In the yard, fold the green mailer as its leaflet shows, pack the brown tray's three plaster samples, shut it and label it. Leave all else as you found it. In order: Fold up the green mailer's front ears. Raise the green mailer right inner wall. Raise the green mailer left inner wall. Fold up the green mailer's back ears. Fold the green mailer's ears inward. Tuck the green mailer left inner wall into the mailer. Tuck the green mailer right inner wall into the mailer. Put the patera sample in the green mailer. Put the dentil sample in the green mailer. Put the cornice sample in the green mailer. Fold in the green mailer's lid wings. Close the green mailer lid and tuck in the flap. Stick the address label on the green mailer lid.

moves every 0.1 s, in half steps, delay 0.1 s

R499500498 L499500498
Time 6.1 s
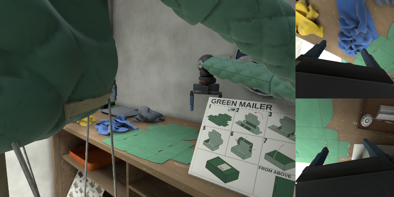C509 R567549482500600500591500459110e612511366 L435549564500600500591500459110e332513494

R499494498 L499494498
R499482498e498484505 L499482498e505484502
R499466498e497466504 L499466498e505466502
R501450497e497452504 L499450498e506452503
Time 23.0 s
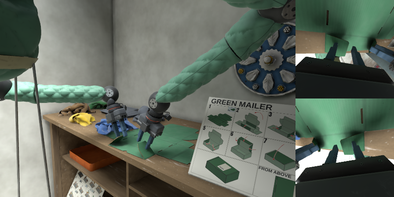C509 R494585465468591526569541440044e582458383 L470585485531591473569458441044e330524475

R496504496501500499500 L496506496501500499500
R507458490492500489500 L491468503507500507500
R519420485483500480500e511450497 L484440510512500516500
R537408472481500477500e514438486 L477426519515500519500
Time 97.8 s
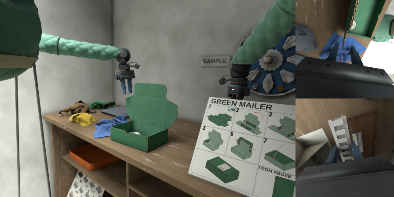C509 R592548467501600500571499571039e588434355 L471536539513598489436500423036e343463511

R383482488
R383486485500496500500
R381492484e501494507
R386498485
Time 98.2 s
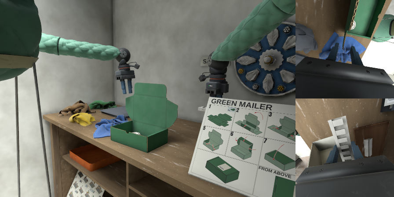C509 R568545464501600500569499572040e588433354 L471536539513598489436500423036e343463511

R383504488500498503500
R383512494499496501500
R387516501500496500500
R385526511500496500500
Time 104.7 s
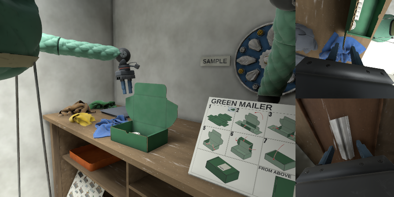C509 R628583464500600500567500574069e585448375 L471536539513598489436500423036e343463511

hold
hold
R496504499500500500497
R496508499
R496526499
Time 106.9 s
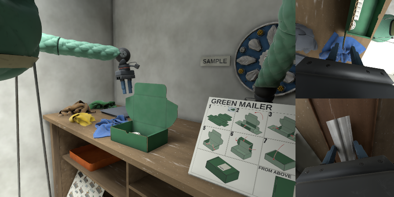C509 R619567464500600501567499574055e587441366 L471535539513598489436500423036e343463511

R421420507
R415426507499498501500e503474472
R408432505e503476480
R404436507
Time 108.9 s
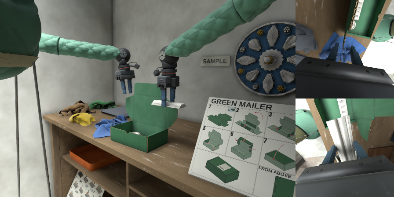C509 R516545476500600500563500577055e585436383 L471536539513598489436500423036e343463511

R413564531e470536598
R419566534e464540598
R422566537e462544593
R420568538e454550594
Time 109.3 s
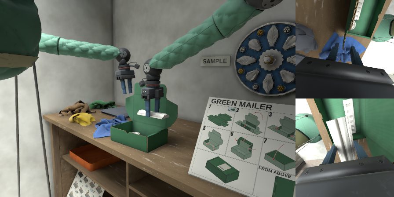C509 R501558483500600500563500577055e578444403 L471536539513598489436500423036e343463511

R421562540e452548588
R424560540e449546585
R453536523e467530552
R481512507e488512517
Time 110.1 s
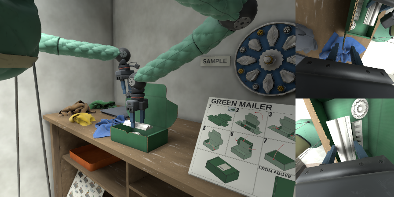C509 R487569490500600500563500577055e569453418 L471536539513598489436500423036e343463511

R500506497
R502518493
R497544489
R493568490
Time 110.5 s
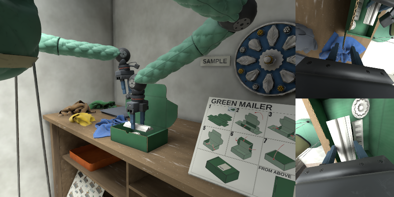C509 R488574490500600500563500577055e569455418 L471536539513598489436500423036e343463511

R492582491e476542521
R494578494
R496558496500498500500
R500532500
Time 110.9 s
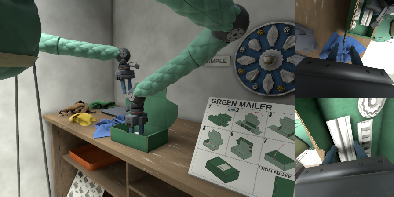C509 R487590489500600500563500578055e565463421 L471536539513598489436500423036e343463511

R508512509
R514502517
R515498521
R515498521
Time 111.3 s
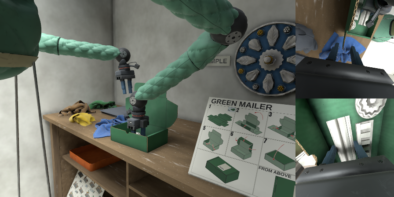C509 R489591492500600500563500578055e564464421 L471536539513598489436500423036e343463511

R511502514
R504502507500500500510
R500502500500500500508
hold
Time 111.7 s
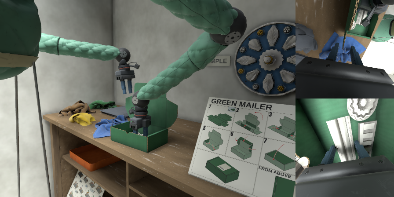C509 R491592494500600500563501578065e564464422 L471536539513598489436500423036e343463511

R499500499
hold
hold
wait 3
R497460500e507478502
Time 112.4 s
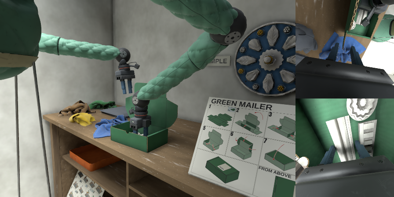C509 R491592494500600500563501578063e564464422 L471536539513598489436500423036e343463511

R497420500e517458495
R499400499e521452488
R500406492501500501473e523454481
R502406476508500509500
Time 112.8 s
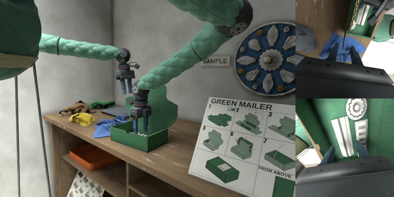C509 R491574494499600500563500578063e569454418 L471536539513598489436500423036e343463511

R508414459514500517500
R524424449515500521500
R538428450517500523500
R552432453518500522500
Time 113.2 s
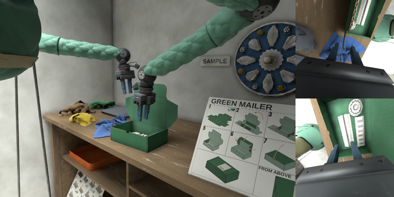C509 R496557485486598511563500578036e580446396 L471536539513598489436500423036e343463511

R559438454518500522500e539464371
R562440457518500522500e531462373
R564438460517500523500
R567440469518500524500
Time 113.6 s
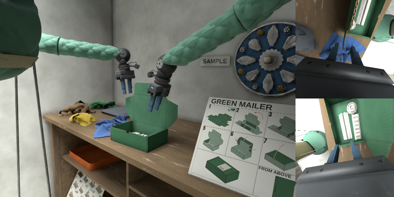C509 R509544476471593524563500578036e587438368 L471536539513598489436500423036e343463511

R568444484521500524500
R569460517519500523500
R567476552518500522500
R564494572514500520500
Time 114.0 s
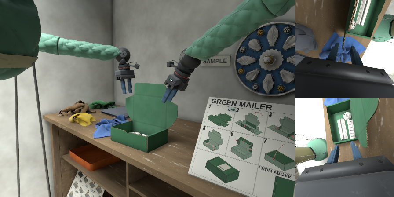C509 R524535479456582536563500578036e588436353 L471535539513598489436500423036e343463511

R555504572512500516500
R533504543508500509500
R511500514
hold
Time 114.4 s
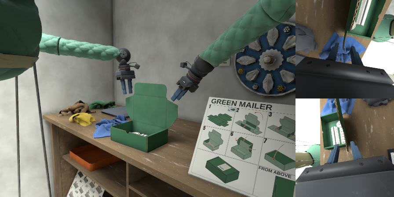C509 R533535489450577540563500578036e588438357 L471536539513598489436500423036e343463511

hold
hold
hold
R496502499
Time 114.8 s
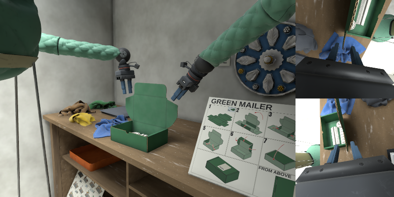C509 R532535489450577540563500578036e588438357 L471536539513598489436500423036e343463511

hold
hold
hold
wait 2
Re499512504
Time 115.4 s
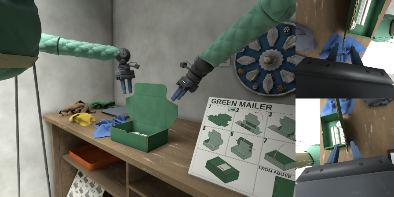C509 R532536489450577540563500578036e588438357 L471536539513598489436500423036e343463511

Re499518499
Re497524500
hold
Re497520500
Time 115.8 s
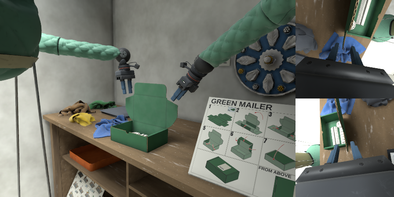C509 R532536489450577540563500578036e588441355 L471536539513598489436500423036e343463511

hold
Re497522497
hold
Re497522497
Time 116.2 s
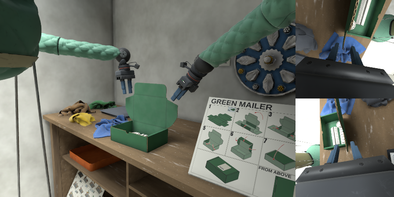C509 R532536489450577540563500578036e587444354 L471536539513598489436500423036e343463511

R497498500e497522497
Re496526499
Re496524499
hold
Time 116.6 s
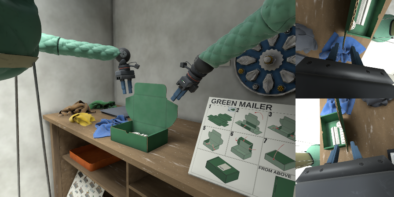C509 R532536489450577540563500578036e587448352 L471535539513598489436500423036e343463511

Re496524499
hold
Re494530497
hold
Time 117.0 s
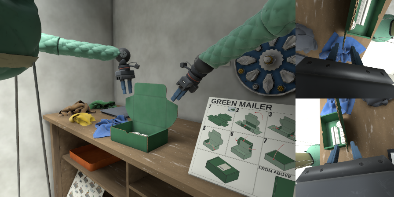C509 R532535489450577540563500578036e586452351 L471536539513598489436500423036e343463511

Re494528497
Re493532496
hold
Re493528498
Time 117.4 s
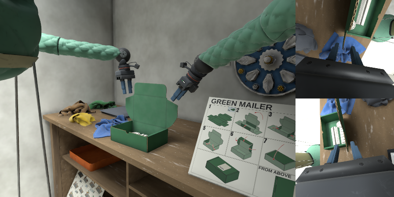C509 R532536489450577540563500578036e585456349 L471536539513598489436500423036e343463511

Re492534497
Re490538496
Re492532497
hold
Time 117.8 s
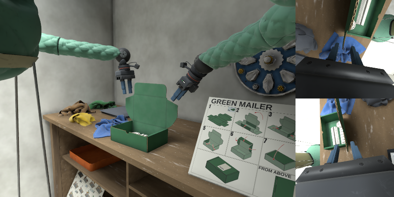C509 R532536489450577540563500578036e584461347 L471536539513598489436500423036e343463511

hold
hold
R497516500 L496516499
R497534500 L496536499500498500500
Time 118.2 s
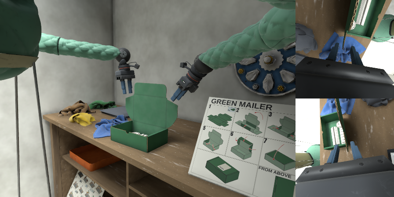C509 R532537489450577540563500578036e584462347 L471536539513598489436500423036e343463511

R499558499 L497560497
R499566499 L499566499
R497548497 L497548497
R499516499
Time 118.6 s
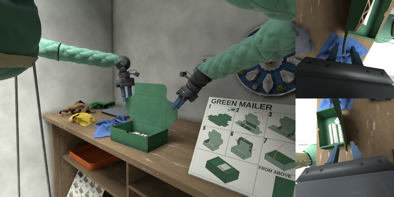C509 R532548489450577540563500578036e582468349 L471549539513598488437499422036e344470509

hold
R496500499500500500464 L496500499501500499464
hold
hold
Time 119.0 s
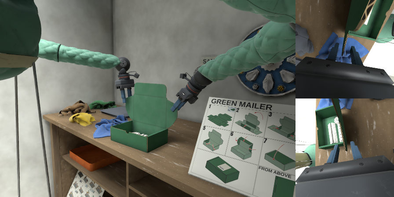C509 R532548489450577540563500578022e582469349 L470549539514598489437500422016e344470509

hold
hold
R497498497
R497498497500504500500 L497498497500498500500
R494500494500516500500 L496500493500484500500e500498500
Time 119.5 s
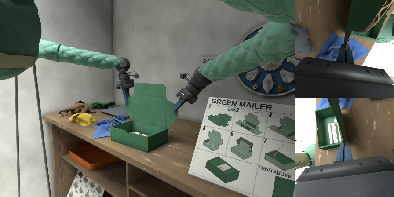C509 R532548489450577540563500578002e582468348 L470549539514598489437500422002e344470509

R490502490500530500500 L492502489500470500500e492500500
R488504487500536500500 L490504484500464500500
R485504487500538500500 L490504484500462500500
R485504490500538500500 L490504484500462500500
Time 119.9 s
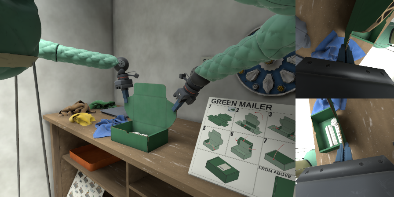C509 R531549488460576550578500563002e583464345 L469549537516598492454501411002e340470509

R485506490497540500500 L493504484500460500500
R483506491497538500500 L493504484499460501500
R482506493497538500500 L495504483499460501500
R483506494499538501500 L496504484500460500500e499506499
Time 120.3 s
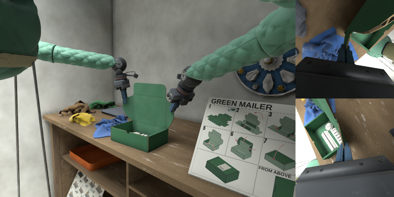C509 R528549486475576560592500539002e582465342 L468549534518598497481500402002e337473508

R482506495499538501500 L497504483500462500500e501506499
R482504495499538501500 L499504484499462501500e503508497
R482504498500538500500 L497504483499460501500e504510496
R483504500500538500500 L499504484499460501500
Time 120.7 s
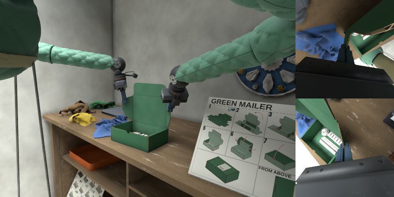C509 R525549485492576564599500512002e579473340 L468549531518598502509500400002e336473508

R482506501500538500500 L499504484499462501500
R480506500500540500500 L499504482500462500500
R480506500503538497500 L499506482503462497500
R480508500507536496500 L498506480504462496500
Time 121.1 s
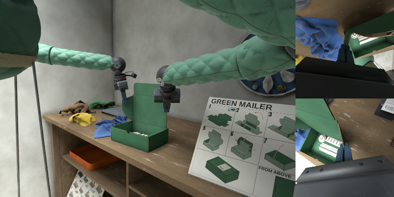C509 R521549485511576564599499484003e573488340 L469549527518598508536501407002e335476507

R479508498507536496500 L499508479506464494500
R477510497509538494500 L499508479506464492500e497522491
R479510498510538496500 L499508479506464492500e497520491
R479510498510536496500 L499510479504464490500e499524490
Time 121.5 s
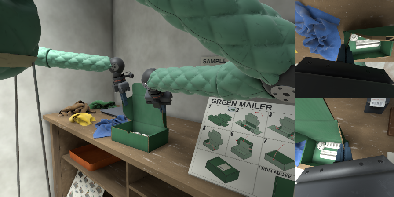C509 R517550484531571564591498459002e562506341 L469550523520596518559503419002e333481505

R480510500510536496500 L500510480504464490500
R480510500511536497500e439574523 L502510482504464490500
R480510500511536497500 L502510482503464489500
R482512495514528495500 L499512482506472486500
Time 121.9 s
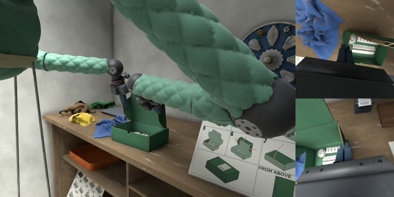C509 R514551484548564560577501437003e550521344 L470551520522594528578500438002e333487502

R482516490519522490500 L492516480512480483500
R482522484523512483500 L485522479520490481500
R481526480527506479500 L481528477526496478500
R482528478527502476500e475518471 L479530478527498476500e452542471
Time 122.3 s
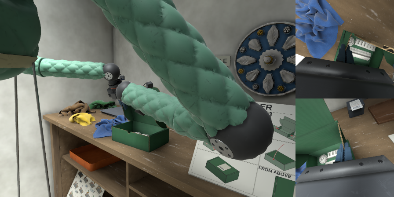C509 R510554483561550562569505428002e541528340 L469554516530586541585496447002e326495498

R483528480527502476500e478516477 L481530480527500476500e457540470
R489520486516502485500 L488520487516500485500
L494510494506500494500
hold
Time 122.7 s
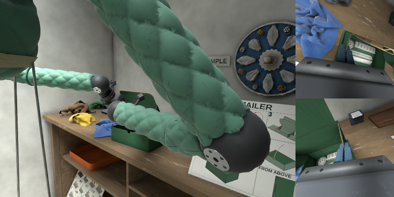C509 R507559479566531568570508429002e538530337 L466559513540574554584493447002e320500493

L497502500
L493496496500500500528
L479470476
L464442457500502500540
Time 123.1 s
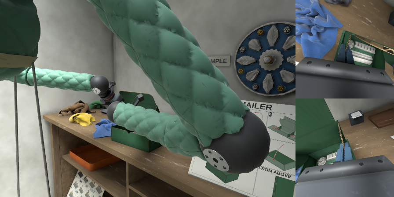C509 R507559480565532568570508429003e539530337 L465557511539574554584494447006e319500493

R500502497500502497500 L460438455499514504540e459460518
L461456465498528513536
L467468474498534518500
L469470477498536518500
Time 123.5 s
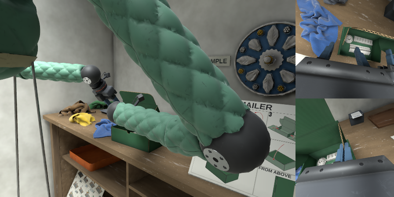C509 R507559479566531568570508429002e539530336 L457547503542578547575499434064e311490498

L473466481498536518500
L478462488498538518500e485422534
L486458497498536518500
L493456504498536518500
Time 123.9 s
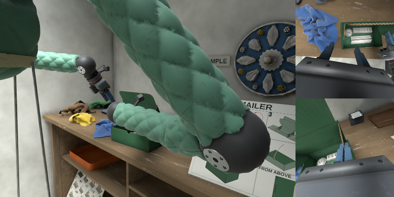C509 R507559479566531568570508429002e539530336 L453539501542583536555508417064e308476504

L497452508497536520500
L501452510497536520500
L507452513498536518500
L513458510498536518500e529426525
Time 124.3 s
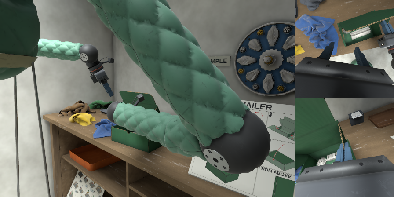C509 R507559479566531568570508429002e539530336 L453529503538589524530512406064e310460510

L520466509498534518500e541434522
L525472509498534518500
L535482508498536518500
L541486508498536518500
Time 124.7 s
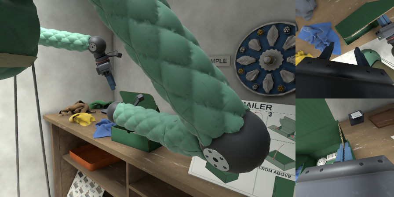C509 R507559479566531568570508429002e539530336 L459523506531594514503513401064e320448514

L547488508500534517500
L548490507500534517500
L548492507498534518500
L551492507498536518500
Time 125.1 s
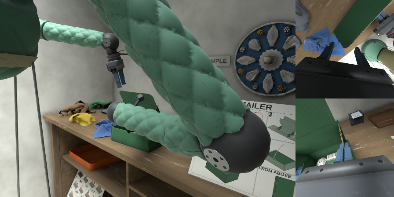C509 R507559479566531568570508429002e539530336 L469521507521598506477511403064e335442516

L549494505498536518500e588478499
L548498504500536517500
L545504501500534517500
L541512497500534517500
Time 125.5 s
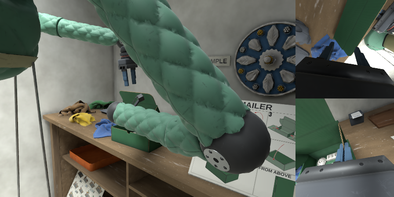C509 R507559479566531568570508429002e539530336 L480521509509600501452505413064e353439515

L537530495500530514500
L527546493500522511500
L503548483501512507500
L481536471501504501500e501512499
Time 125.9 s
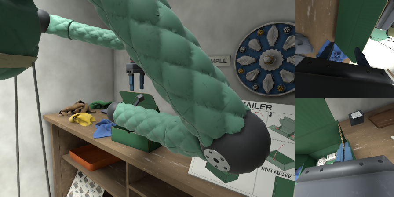C509 R508559479566531568570508429002e538530337 L486529507500600500437500422064e364442512

L471534470
L475536474
L479546478
L485552484
